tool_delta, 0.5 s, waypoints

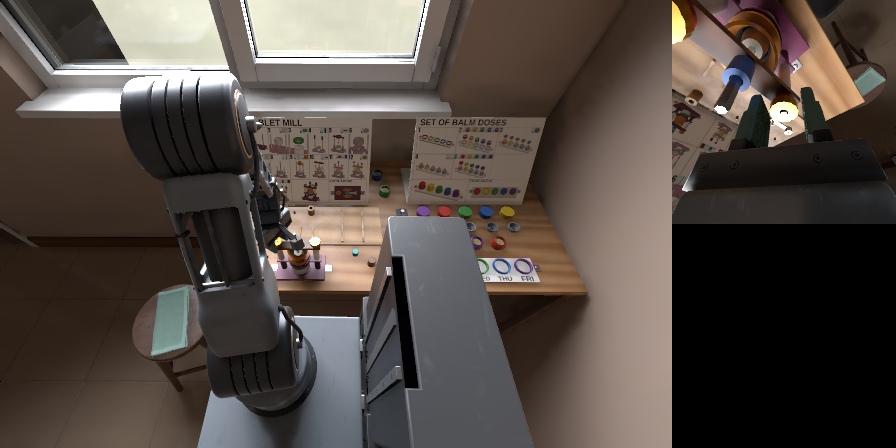R -161 654 413, 0 100 0, -53 0 -85, 37. Base. Head -89 54. Camera 1547, 0 81 58, 100 0 0

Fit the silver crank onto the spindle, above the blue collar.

R491499469500500494503 B500500500
